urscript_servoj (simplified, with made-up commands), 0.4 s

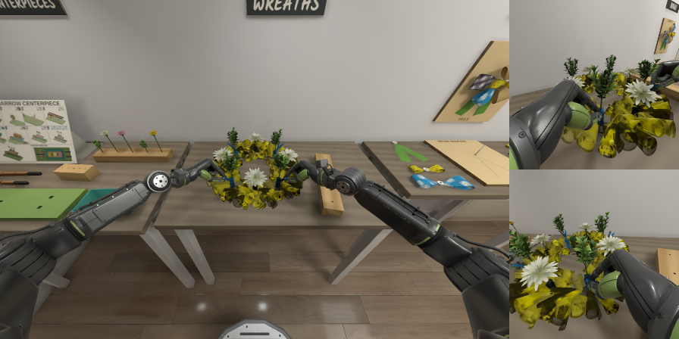R joints 45 47 -51 99 61 -35 54, 572 -124 88, 11 71 -70, 99 -2 14, 0, tips 15 41 123, 17 54 125, 7 44 66, -9 40 59, -21 40 54. L joints 52 50 -63 91 102 -20 3, 578 122 90, 12 -71 -69, -90 22 -38, 0, tips 17 -39 124, 17 -51 126, 7 -44 68, -10 -41 60, -21 -40 55. Torso joints 406. Base. Camera 107 0 543, 75 0 -66, 0 -100 0
right: servoj([0.7930, 0.8275, -0.8892, 1.7234, 1.0716, -0.6105, 0.9341])
right: rq_move(255)
right: set_thumb([0.015, 0.041, 0.123])
right: set_index([0.017, 0.054, 0.125])
right: set_middle([0.007, 0.044, 0.066])
right: set_ring([-0.009, 0.040, 0.059])
right: set_little([-0.021, 0.040, 0.054])
left: servoj([0.9156, 0.8697, -1.0970, 1.5859, 1.7783, -0.3471, 0.0561])
left: rq_move(255)
left: set_thumb([0.017, -0.039, 0.124])
left: set_index([0.017, -0.051, 0.126])
left: set_middle([0.007, -0.044, 0.068])
left: set_ring([-0.010, -0.041, 0.060])
left: set_little([-0.021, -0.040, 0.055])
set_torso([0.406])
set_base([0.000, 0.000, 0.0000])

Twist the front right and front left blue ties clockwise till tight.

right: servoj([0.8044, 0.7701, -0.8409, 1.7702, 0.8833, -0.8952, 1.3512])
right: rq_move(254)
right: set_thumb([0.015, 0.046, 0.122])
right: set_index([0.017, 0.049, 0.123])
right: set_middle([0.007, 0.044, 0.065])
right: set_ring([-0.010, 0.041, 0.058])
right: set_little([-0.021, 0.040, 0.053])
left: servoj([0.7006, 0.6910, -0.6786, 1.4231, 1.9992, -0.6900, -0.6488])
left: set_thumb([0.015, -0.044, 0.123])
left: set_index([0.017, -0.048, 0.125])
left: set_middle([0.007, -0.044, 0.067])
left: set_little([-0.021, -0.041, 0.055])
set_base([0.000, 0.000, -0.0001])
